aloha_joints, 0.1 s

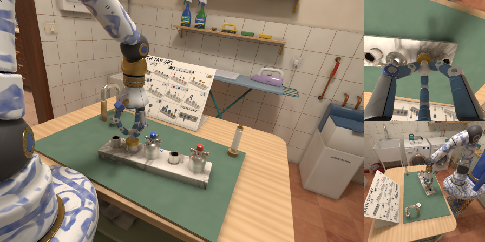R joints -45 15 -49 125 16 46 -88, 408 9 114, -1 0 -100, 27 96 0, 21, tips 0 -19 146, 16 9 146, -15 9 146. Torso joints 539. Base. Camera -48 -334 440, 84 33 -44, 42 -90 13
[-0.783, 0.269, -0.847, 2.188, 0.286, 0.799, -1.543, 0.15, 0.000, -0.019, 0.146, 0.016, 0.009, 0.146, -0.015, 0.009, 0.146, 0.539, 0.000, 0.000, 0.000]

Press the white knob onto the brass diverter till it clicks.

[-0.761, 0.294, -0.828, 2.196, 0.316, 0.774, -1.570, 0.04, 0.000, -0.007, 0.140, 0.000, -0.001, 0.137, -0.001, -0.001, 0.138, 0.539, 0.000, 0.000, 0.000]
